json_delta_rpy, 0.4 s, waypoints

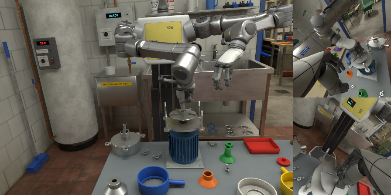R 595 89 243, 0 1 -100, -99 14 0, 0, tips 18 39 122, 19 63 123, 7 49 68, -11 47 60. L 573 252 341, 0 0 -100, -71 70 0, 40, tips 14 -23 134, 26 -78 135, 7 -79 135, -11 -43 71. Base. Camera 1456 42 602, -94 -12 -32, -10 99 -7

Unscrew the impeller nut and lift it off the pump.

{"right": {"position": {"x": 0.1, "y": -1.5, "z": -1.4}, "rotation": {"roll": -0.6, "pitch": 0.2, "yaw": 2.2}, "thumb": {"thumb_x": 0.0, "thumb_y": 6.4, "thumb_z": -1.8}, "index": {"index_x": 0.7, "index_y": -7.7, "index_z": -3.0}, "ring": {"ring_x": 0.0, "ring_y": -0.7, "ring_z": 0.3}}, "left": {"position": {"x": 0.3, "y": -1.8, "z": 0.4}, "grip": 0.39, "thumb": {"thumb_x": -0.2, "thumb_y": 0.1, "thumb_z": 0.0}, "index": {"index_x": 0.0, "index_y": 0.2, "index_z": 0.1}, "middle": {"middle_x": 0.0, "middle_y": -0.2, "middle_z": 0.0}, "ring": {"ring_x": 0.0, "ring_y": -0.1, "ring_z": -0.6}}}
